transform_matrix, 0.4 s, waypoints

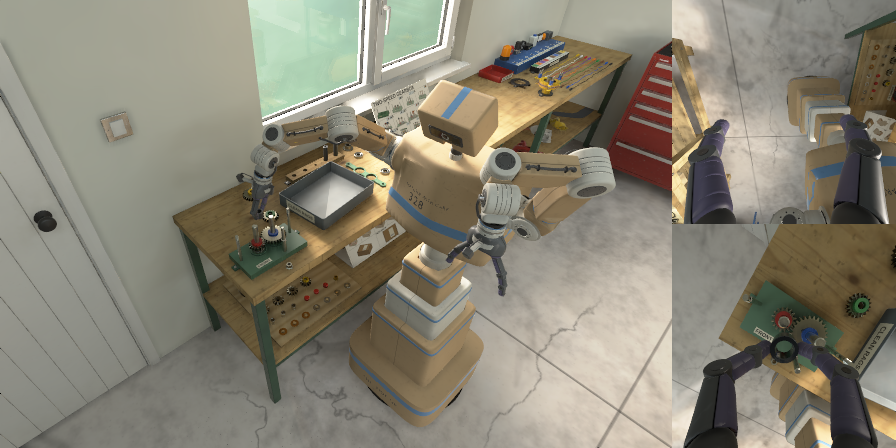R 480 -438 217, 10 -18 -98, -87 -49 0, 26, tips 0 -22 145, 0 21 146. L 329 282 366, 0 0 -100, 0 -100 0, 126, tips 0 75 146, 0 -74 147. Base. Camera 1066 547 1151, -52 -54 -66, -72 69 0
right matrix: 0.475 -0.874 0.102 0.480 -0.855 -0.486 -0.183 -0.438 0.209 -0.001 -0.978 0.217; gripper: 0.026; thumb: 0.000 -0.022 0.145; index: 0.000 0.021 0.146
left matrix: 1.000 0.000 -0.002 0.329 0.000 -1.000 -0.001 0.282 -0.002 0.001 -1.000 0.366; gripper: 0.126; thumb: 0.000 0.075 0.146; index: 0.000 -0.074 0.147
base: 0.000 0.000 0.000

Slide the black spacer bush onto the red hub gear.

right matrix: 0.475 -0.874 0.103 0.493 -0.855 -0.486 -0.183 -0.460 0.210 -0.001 -0.978 0.158; gripper: 0.012; thumb: 0.000 -0.009 0.141; index: 0.000 0.003 0.140
left matrix: 1.000 0.000 -0.003 0.328 0.000 -1.000 -0.001 0.282 -0.003 0.001 -1.000 0.366
